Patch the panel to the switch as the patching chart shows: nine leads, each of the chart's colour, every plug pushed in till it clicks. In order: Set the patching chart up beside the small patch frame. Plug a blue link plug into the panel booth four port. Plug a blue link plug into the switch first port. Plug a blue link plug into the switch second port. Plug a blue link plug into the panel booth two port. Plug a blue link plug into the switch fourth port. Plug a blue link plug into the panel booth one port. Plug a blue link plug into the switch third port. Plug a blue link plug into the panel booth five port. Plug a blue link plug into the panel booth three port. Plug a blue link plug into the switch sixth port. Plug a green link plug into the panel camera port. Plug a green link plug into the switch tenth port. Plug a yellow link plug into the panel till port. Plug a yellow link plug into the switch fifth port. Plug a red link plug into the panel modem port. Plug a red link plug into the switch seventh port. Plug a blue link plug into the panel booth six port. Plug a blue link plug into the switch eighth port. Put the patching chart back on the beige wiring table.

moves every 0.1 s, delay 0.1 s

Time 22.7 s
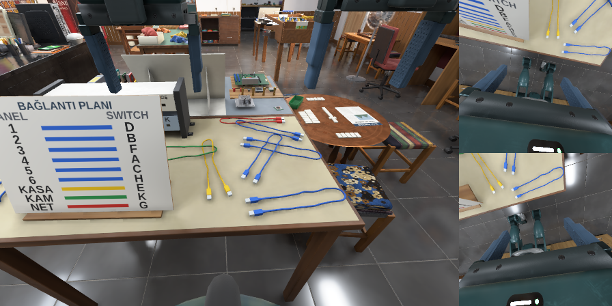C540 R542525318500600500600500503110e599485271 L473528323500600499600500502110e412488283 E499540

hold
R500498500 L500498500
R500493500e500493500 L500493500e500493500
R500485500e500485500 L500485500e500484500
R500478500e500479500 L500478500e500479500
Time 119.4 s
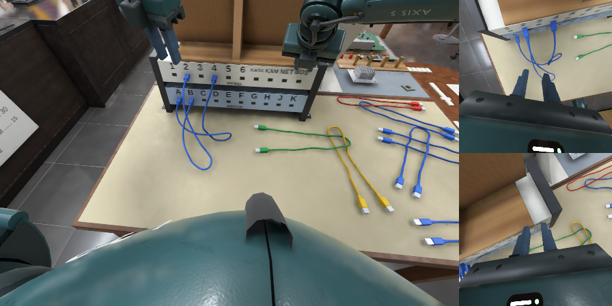C553 R548567375521579558594500466023e592508293 L469553358509598515586500449028e404506305 E508552

B511459466
B511459466
B510461467
B509461468
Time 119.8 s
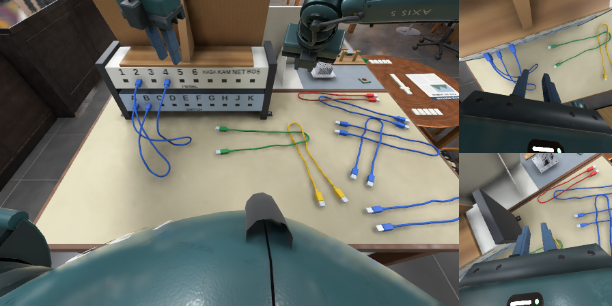C553 R548567375521579558594500466023e591508293 L469553358509598515586500449028e403506305 E508552

B509462469
B510463470
B509466472
B508468473
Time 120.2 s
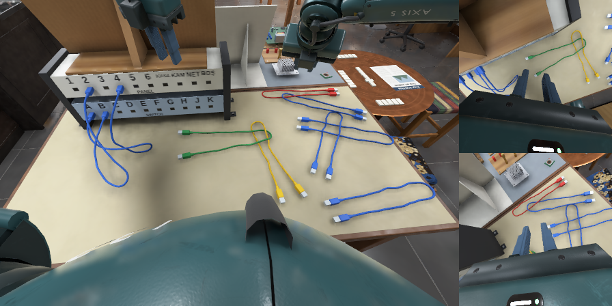C553 R548567375521579558594500466023e591508294 L469553358509598515586500449028e403506306 E508552

B508470475
B508472477
B507475479
B506477481
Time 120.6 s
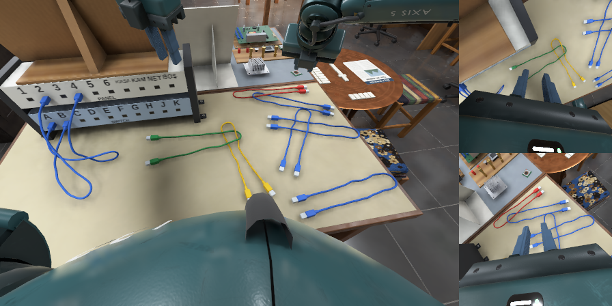C553 R548567375521579558594500466023e591508294 L469553358509598515586500449028e403506306 E508552

B505481484
B504483486
B503487489
B503490492
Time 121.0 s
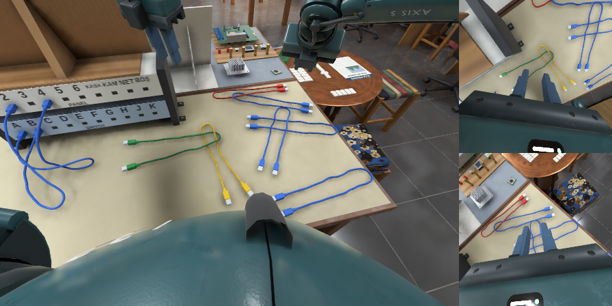C553 R548567375521579558594500466023e592508293 L469553358509598515586500449028e404506306 E508552

B502494495
B501497497
hold
hold
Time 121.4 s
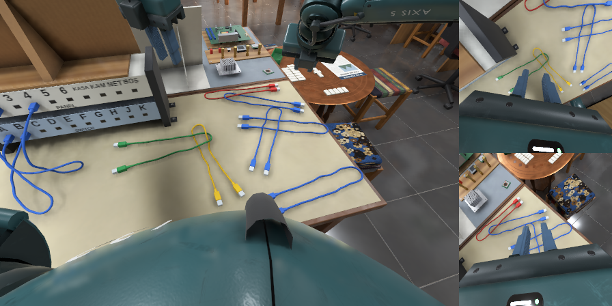C553 R548567375521579558594500466023e591508293 L469553358509598515586500449028e403506305 E508552

hold
hold
R500502495500508500503
R499504490499517501504
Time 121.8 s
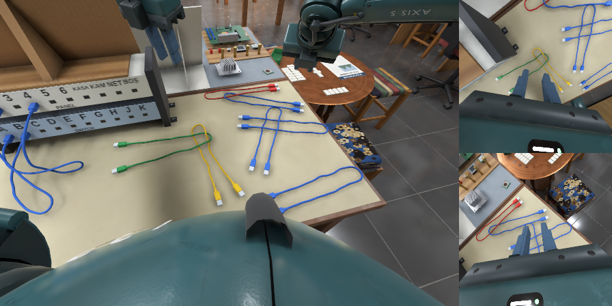C553 R548567375521579557594500465023e592508294 L469553358509598515586500449028e403506306 E508552

R498507485499526501500
R499508481498532501500
R499509479498534501500
R498509478499534502500
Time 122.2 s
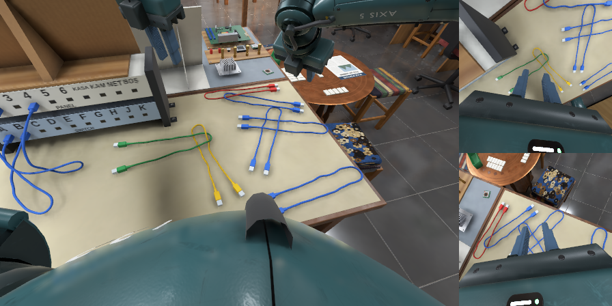C553 R547570368540581543573500432027e584508297 L469553358509598515586500449028e404506306 E508552

R497509478499534502500
R497509478499535502500
R497509479499534502500
R497509479500534502500
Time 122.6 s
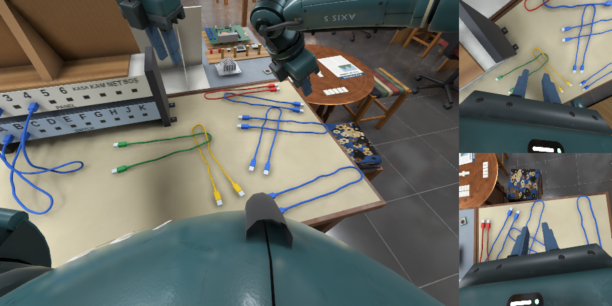C553 R546574359553583518531500405027e575511301 L469553358509598515586500449028e404506306 E508552

R496509478500534502500
R496509478500534502500e490507504
R496509478500534502500e491501502
R496509478501534502500e496501501
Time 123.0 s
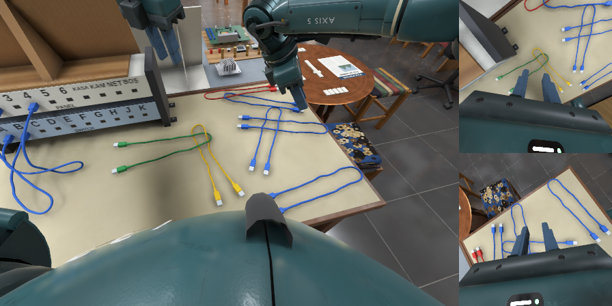C553 R545578349553584490482500402027e569515303 L469553358509598515586500449028e404506306 E508552

R495509478501534502500e503506501
R495510478501534502500e509507500
R495509479502534502500
R495509479502534502500
